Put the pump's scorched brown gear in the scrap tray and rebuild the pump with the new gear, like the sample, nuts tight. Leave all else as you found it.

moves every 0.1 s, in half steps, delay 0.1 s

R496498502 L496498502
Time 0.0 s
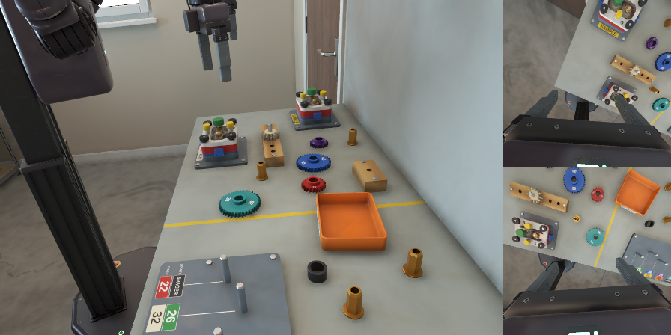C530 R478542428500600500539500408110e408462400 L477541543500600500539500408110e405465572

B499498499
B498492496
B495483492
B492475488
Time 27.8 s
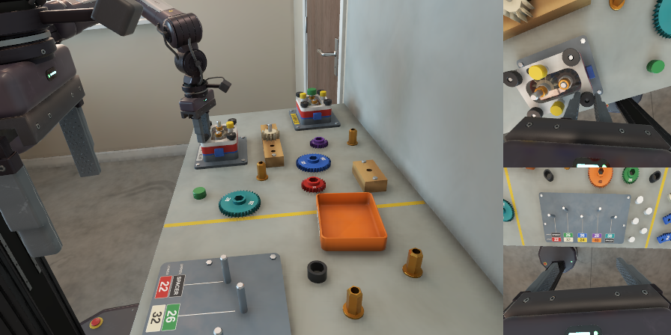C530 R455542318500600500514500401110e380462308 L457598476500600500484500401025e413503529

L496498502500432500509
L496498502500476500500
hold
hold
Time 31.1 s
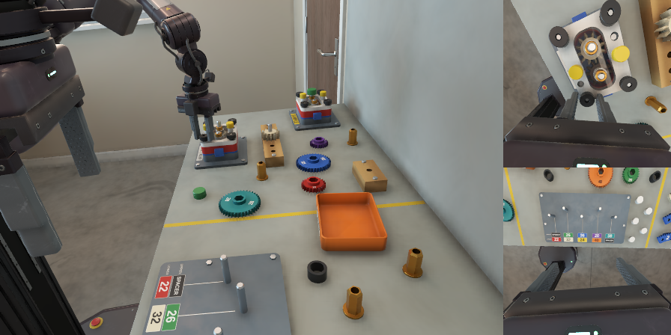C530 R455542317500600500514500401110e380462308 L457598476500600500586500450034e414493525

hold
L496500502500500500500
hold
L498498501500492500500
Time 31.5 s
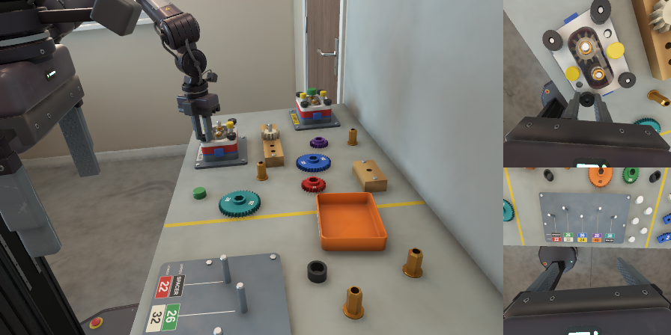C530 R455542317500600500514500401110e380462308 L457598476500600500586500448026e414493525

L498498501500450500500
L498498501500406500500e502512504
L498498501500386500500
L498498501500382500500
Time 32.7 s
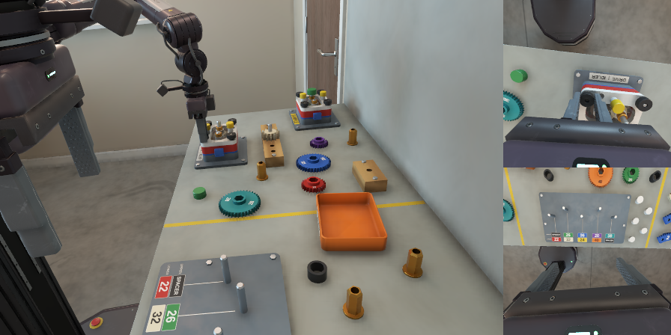C530 R455542317500600500514500401110e380462308 L457598476499600500462500592026e413503529

L499498503500382500500e503494496
L499498503500382500500
L499498503500384500500e502506499
L499498503500384500500e503494496
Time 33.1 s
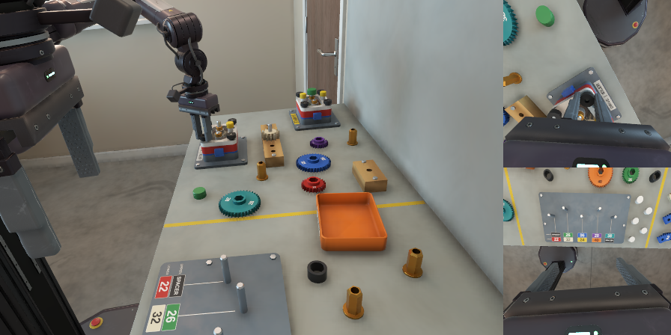C530 R455542317500600500514500401110e380462308 L457598476500600499408500538026e413504529

L499498503500382500500
L497498504500382500500e502506499
L497498504500382500500e503496496
L497498504501382502500e504494495
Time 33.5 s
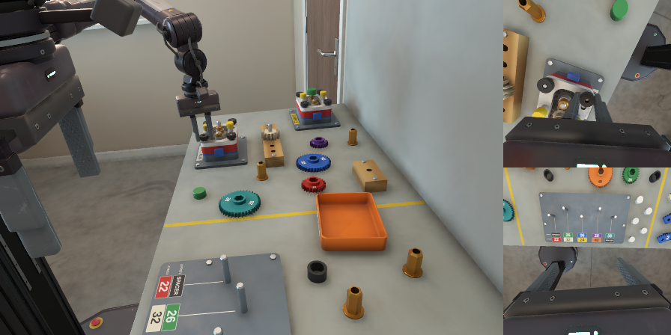C530 R455542317500600500514500401110e380462308 L457598476500600500413500451026e413503529

L496498502500382500500
L496498502500382500500e503496496
L496498502498384501500e503490494
L496498502500392500500
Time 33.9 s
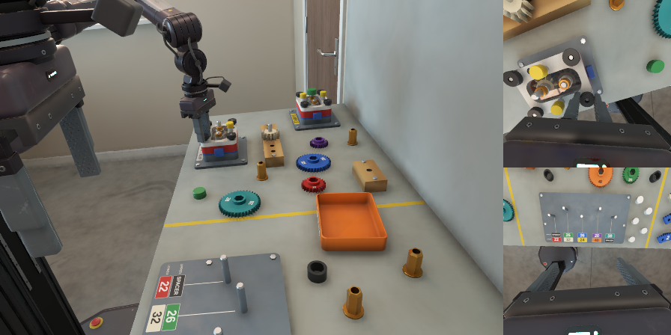C530 R455542317500600500514500401110e380462308 L457598476500600500494500400026e413503529

L496498502500432500500
L496498502498476501500
hold
L496498502500500500500
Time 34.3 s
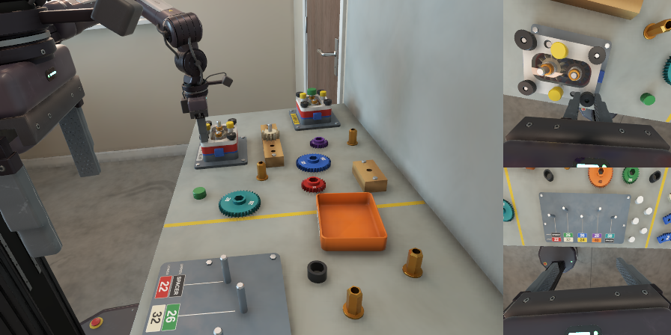C530 R455542317500600500514500401110e380462308 L457598476500600500514500401026e413504529

hold
hold
L496498502500500500510
L496498502500500500508
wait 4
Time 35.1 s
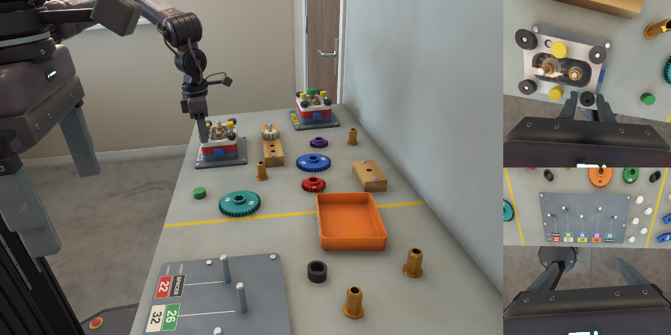C530 R455542317500600500514500401110e380462308 L457598476500600500514500401034e413504529

L500500500500508500500
L500500500500550500500e505488493
L498500501500594500500
L496498502500614500500
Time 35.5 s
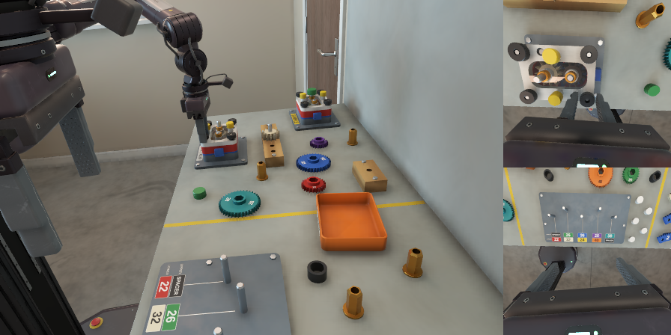C530 R455542317500600500514500401110e380462308 L457598476500600500477500403034e413502529

L496498500500618500500e503486494
L496498502500618500500
L498498501500618500500e504482491
L498500501500616500500
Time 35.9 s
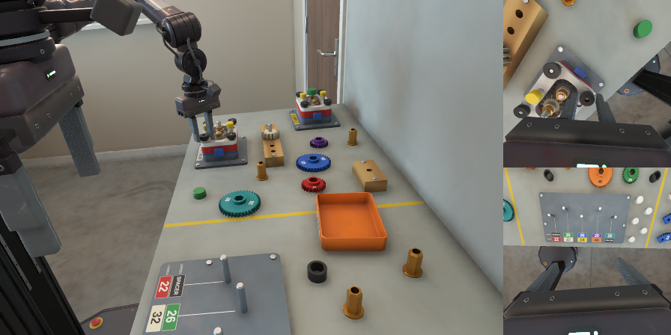C530 R455542317500600500514500401110e380462308 L457598476500600500409500458034e413499528

L498500501500616500500e505478488
L498500501498618501500
L498498501497618499500
L498498501499618498500e503500496
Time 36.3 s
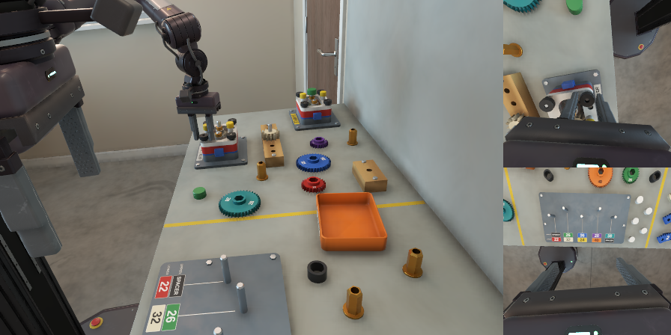C530 R455542317500600500514500401110e380462308 L457598476499600499410500544034e414495526

L496498502500618500500
L496500502500618500500
L498500501499616498500e502502499
L498498501499616498500
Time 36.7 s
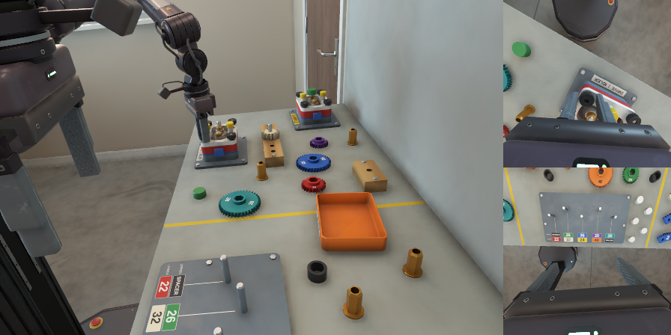C530 R455542317500600500514500401110e380462308 L457598476500600500479500598034e414494526

L496498502500618500500e501504502
L498498501500618500500
L498500501500616500500
L498498501500618500500e504504498
